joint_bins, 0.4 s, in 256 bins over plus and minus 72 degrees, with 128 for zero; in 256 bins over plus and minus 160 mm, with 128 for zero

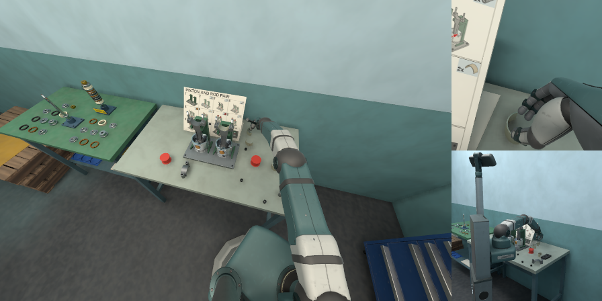R joints -40 79 42 16 38, 661 548 84, -8 41 -91, 98 19 0, 22, tips 16 28 124, 24 65 125, 7 66 126. Torso joints 701. Base. Head 40 55. Camera -5 219 842, 44 37 -82, 64 -77 0

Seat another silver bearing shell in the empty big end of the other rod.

128 139 117 128 126 59 128 128 128 128 128 128 128 128 128 128 128 128 128 128 128
